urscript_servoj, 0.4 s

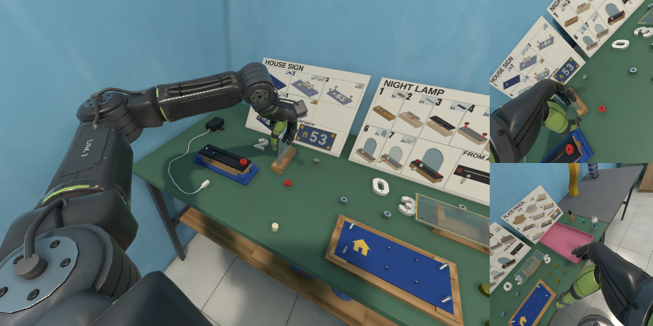R joints 77 115 -36 138 -82 75 -65, 323 -364 1107, 55 52 -65, 46 -84 -27, 96, tips 15 -12 123, 21 106 124, 4 106 125, -13 107 122, -28 104 102. L joints 91 61 -82 102 71 -69 38, 542 284 942, -1 0 -100, -99 10 1, 34, tips 15 -22 125, 24 -71 126, 6 -71 125, -10 -40 66, -21 -39 60. Torso joints 330. Base. Head 39 41. Camera 86 52 1306, 59 47 -66, 63 -78 0
servoj([1.3474, 2.0023, -0.6299, 2.4097, -1.4362, 1.3170, -1.1350]) # right
rq_move(0) # right
set_thumb([0.015, -0.012, 0.123]) # right
set_index([0.021, 0.106, 0.124]) # right
set_middle([0.004, 0.106, 0.125]) # right
set_ring([-0.013, 0.107, 0.122]) # right
set_little([-0.028, 0.104, 0.102]) # right
servoj([1.5878, 1.0652, -1.4285, 1.7877, 1.2314, -1.2033, 0.6651]) # left
rq_move(164) # left
set_thumb([0.015, -0.022, 0.125]) # left
set_index([0.024, -0.071, 0.126]) # left
set_middle([0.006, -0.071, 0.125]) # left
set_ring([-0.010, -0.040, 0.066]) # left
set_little([-0.021, -0.039, 0.060]) # left
set_torso([0.330])
set_base([0.000, 0.000, 0.0000])
set_head([0.6776, 0.7212])

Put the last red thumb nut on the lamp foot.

servoj([1.4959, 0.9101, -1.4837, 1.7971, 0.9629, -1.3024, 1.1176]) # left
set_middle([0.006, -0.071, 0.126]) # left
set_little([-0.021, -0.040, 0.059]) # left
set_base([0.000, 0.000, 0.0001])
